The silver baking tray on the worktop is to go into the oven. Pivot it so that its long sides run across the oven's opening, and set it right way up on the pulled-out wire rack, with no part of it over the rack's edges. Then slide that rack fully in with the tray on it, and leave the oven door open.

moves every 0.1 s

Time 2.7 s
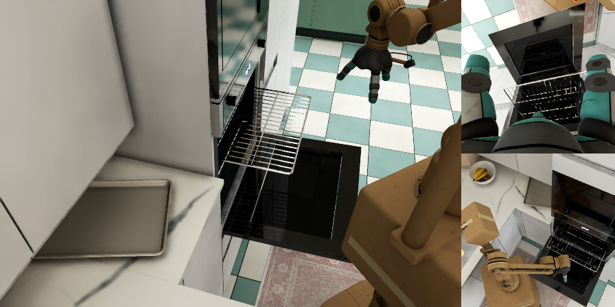C542 R601656500500600500412500453133t500420620i570540620m430540620e634549417

R500501500
R496502496500500501500
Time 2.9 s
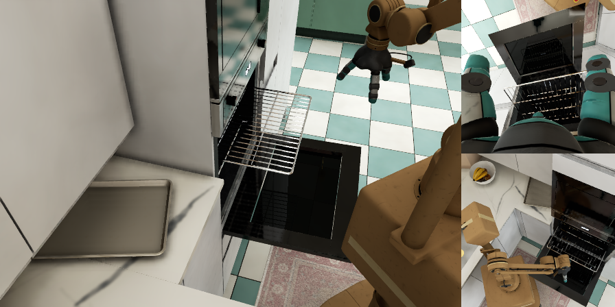C542 R601656500500600500412500453133t500420620i570540620m430540620e634549417

R489504490499500503500
R480507481499500505500
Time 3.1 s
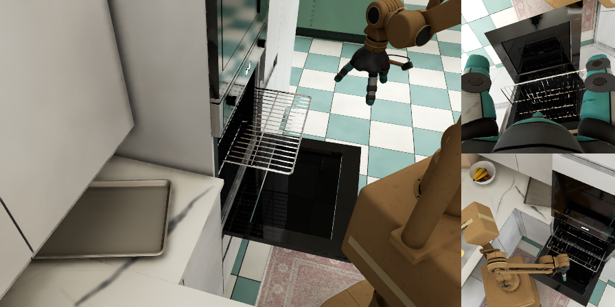C542 R599657499498600499412498453133t500420620i570540620m430540620e634549416

R470510474498500507500
R461512468498500509500
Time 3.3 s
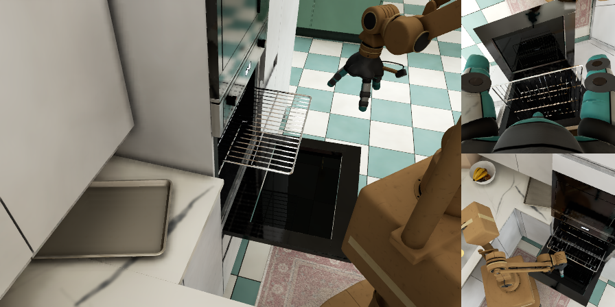C542 R591660492492600498412492453133t500420620i570540620m430540620e634549415

R456514464497500510500
R454514461497500511500
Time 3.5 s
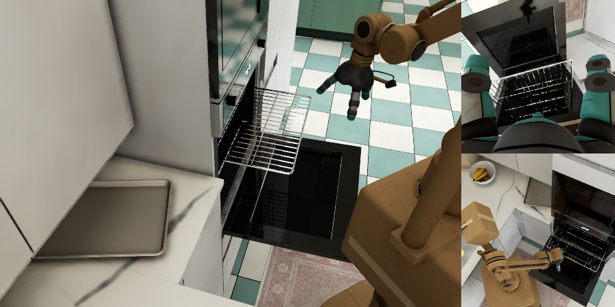C542 R581662484486599496413486454133t500420620i570540620m430540620e633549415

R453514460497500511500
R453514460497500512500
